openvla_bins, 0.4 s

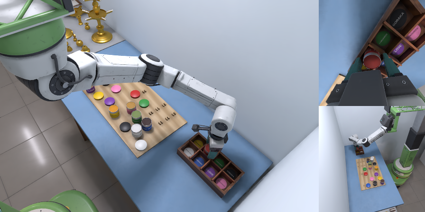R 226 189 962, -3 63 78, -7 78 -63, 65. Base. Camera 935, 3 -63 -78

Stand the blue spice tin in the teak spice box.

126 102 99 128 128 128 175 128 128 128
